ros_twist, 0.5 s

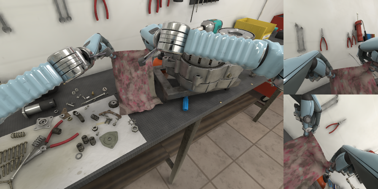R 654 -241 1100, 32 -30 -90, 95 9 31, 0, tips 18 76 127, 19 90 127, 7 65 81, -10 65 58, -22 63 51. L 673 -90 1098, 24 -60 -76, -94 6 -34, 0, tips 16 -78 126, 19 -89 126, 7 -72 68, -10 -65 58, -22 -63 51. Head -19 41. Camera 126 -27 1357, 71 -24 -66, -32 -95 0

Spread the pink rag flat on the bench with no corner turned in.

right_twist: {linear: {x: 0.053, y: -0.014, z: -0.044}, angular: {x: -0.10, y: 0.04, z: -0.04}}
right_gripper: {position: 0.000}
right_thumb: {thumb_x: 0.000, thumb_y: 0.000, thumb_z: 0.000}
right_index: {index_x: 0.000, index_y: 0.000, index_z: 0.000}
right_middle: {middle_x: 0.000, middle_y: 0.000, middle_z: 0.000}
right_ring: {ring_x: 0.000, ring_y: 0.000, ring_z: 0.000}
right_little: {little_x: 0.000, little_y: 0.000, little_z: 0.000}
left_twist: {linear: {x: 0.051, y: -0.016, z: -0.043}, angular: {x: 0.00, y: 0.02, z: 0.02}}
left_gripper: {position: 0.000}
left_thumb: {thumb_x: 0.000, thumb_y: 0.000, thumb_z: 0.000}
left_index: {index_x: 0.000, index_y: 0.000, index_z: 0.000}
left_middle: {middle_x: 0.000, middle_y: 0.000, middle_z: 0.000}
left_ring: {ring_x: 0.000, ring_y: 0.000, ring_z: 0.000}
left_little: {little_x: 0.000, little_y: 0.000, little_z: 0.000}
head: {pan: 0.00, tilt: 0.00}
